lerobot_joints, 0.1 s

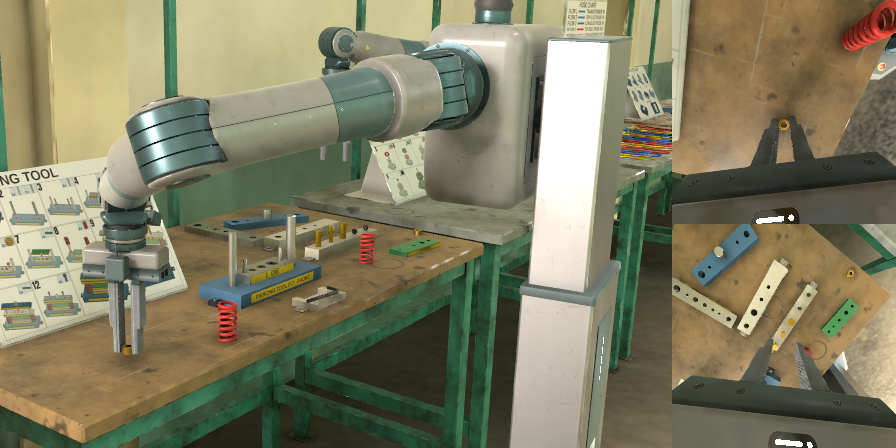R joints 84 61 -76 119 -89 99 -48, 516 -332 229, 0 0 -100, -96 -28 0, 41. L joints 77 70 -101 111 77 -70 -30, 496 437 27, 0 0 -100, -96 -28 0, 20. Torso joints 739. Base. Camera -403 1490 579, 43 -87 -24, -89 -45 3
{"right_j1.pos": 83.7, "right_j2.pos": 60.5, "right_j3.pos": -75.8, "right_j4.pos": 118.6, "right_j5.pos": -88.5, "right_j6.pos": 98.9, "right_j7.pos": -48.4, "right_grip.pos": 32, "left_j1.pos": 77.4, "left_j2.pos": 69.6, "left_j3.pos": -101.3, "left_j4.pos": 110.7, "left_j5.pos": 76.9, "left_j6.pos": -70.2, "left_j7.pos": -29.6, "left_grip.pos": 15, "t1.pos": 738.5, "forward.pos": 0.0, "left.pos": 0.0, "turn_left.pos": 0.0}

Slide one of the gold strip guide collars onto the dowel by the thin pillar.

{"right_j1.pos": 83.6, "right_j2.pos": 60.6, "right_j3.pos": -75.9, "right_j4.pos": 118.7, "right_j5.pos": -88.6, "right_j6.pos": 98.8, "right_j7.pos": -48.4, "right_grip.pos": 32, "left_j1.pos": 82.0, "left_j2.pos": 70.1, "left_j3.pos": -99.6, "left_j4.pos": 114.4, "left_j5.pos": 79.9, "left_j6.pos": -75.6, "left_j7.pos": -27.7, "left_grip.pos": 0, "t1.pos": 739.1, "forward.pos": -0.1, "left.pos": -0.2, "turn_left.pos": 0.0}
